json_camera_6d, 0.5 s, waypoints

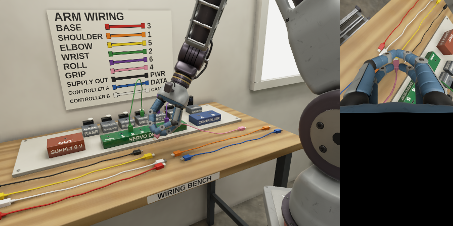R -37 51 691, -43 90 -1, -87 -41 27, 0, tips 18 -5 145, 18 5 146, -18 12 145, -18 -13 145. Camera 376, -4 -94 -34
{"arm": {"position": [-0.037, 0.051, 0.691], "rotation": [-0.235, -0.122, -0.964, -0.872, -0.412, 0.265], "gripper": 0.000, "thumb": [0.018, -0.005, 0.145], "index": [0.018, 0.005, 0.146], "middle": [-0.018, 0.012, 0.145], "ring": [-0.018, -0.013, 0.145]}}

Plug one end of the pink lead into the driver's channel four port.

{"arm": {"position": [-0.041, 0.048, 0.681], "rotation": [-0.045, 0.171, -0.984, -0.958, -0.287, -0.006], "gripper": 0.000, "thumb": [0.018, 0.023, 0.127], "index": [0.018, -0.036, 0.114], "middle": [-0.018, -0.027, 0.119], "ring": [-0.018, 0.026, 0.120]}}
